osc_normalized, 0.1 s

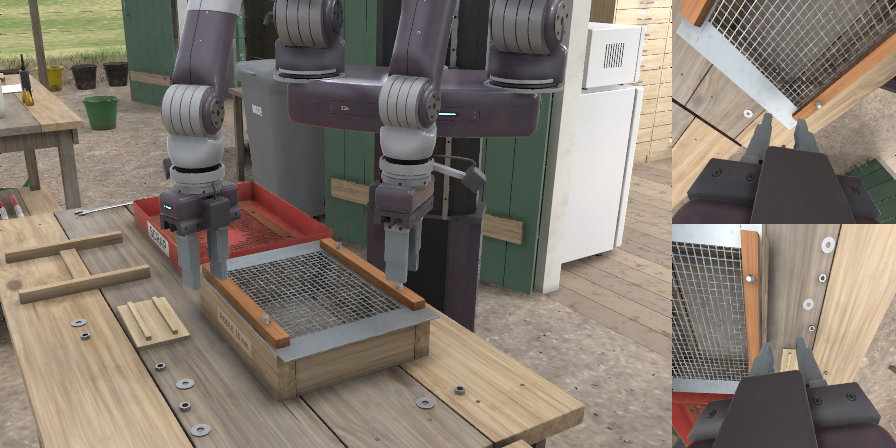R 504 -191 136, 0 0 -100, 88 -47 0, 34. L 427 66 147, 0 -1 -100, -99 15 -1, 34. Base. Camera 1300 238 532, -90 -27 -34, -29 96 0

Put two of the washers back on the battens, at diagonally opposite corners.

[0.083, -0.009, -0.043, 0.004, -0.001, 0.068, 0.28, 0.121, 0.070, -0.034, -0.005, -0.003, 0.162, 0.28, 0.000, 0.000, 0.000]
